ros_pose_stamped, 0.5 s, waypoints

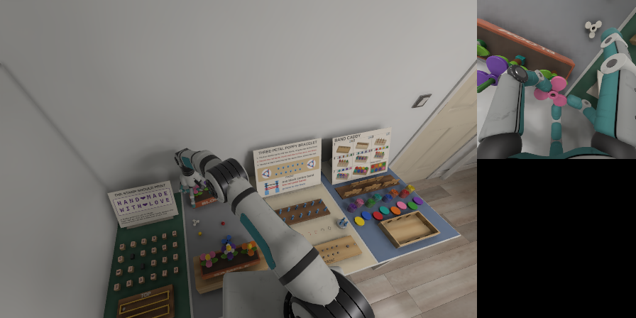R 646 395 124, 0 0 -100, 20 98 0, 35, tips 0 -25 132, 98 -32 140, 15 20 132, -15 21 132, -98 -31 140. Base. Camera 23 185 1009, 69 -4 -72, -5 -100 0
pose: {position: {x: 0.6464, y: 0.3953, z: 0.1235}, orientation: {x: 0.100, y: 0.995, z: 0.000, w: 0.000}}
gripper: {position: 0.0350}
thumb: {thumb_x: 0.0000, thumb_y: -0.0250, thumb_z: 0.1324}
index: {index_x: 0.0983, index_y: -0.0319, index_z: 0.1400}
middle: {middle_x: 0.0153, middle_y: 0.0204, middle_z: 0.1324}
ring: {ring_x: -0.0155, ring_y: 0.0209, ring_z: 0.1324}
little: {little_x: -0.0977, little_y: -0.0314, little_z: 0.1402}
base: {forward: 0.0000, left: 0.0000, turn_left: 0.000}

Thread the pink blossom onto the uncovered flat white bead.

pose: {position: {x: 0.6464, y: 0.3953, z: 0.1135}, orientation: {x: 0.100, y: 0.995, z: 0.002, w: -0.002}}
gripper: {position: 0.0210}
thumb: {thumb_x: 0.0000, thumb_y: -0.0231, thumb_z: 0.1314}
index: {index_x: 0.0988, index_y: -0.0320, index_z: 0.1396}
middle: {middle_x: 0.0136, middle_y: 0.0182, middle_z: 0.1310}
ring: {ring_x: -0.0135, ring_y: 0.0184, ring_z: 0.1311}
little: {little_x: -0.0985, little_y: -0.0317, little_z: 0.1401}
base: {forward: 0.0007, left: 0.0002, turn_left: 0.000}
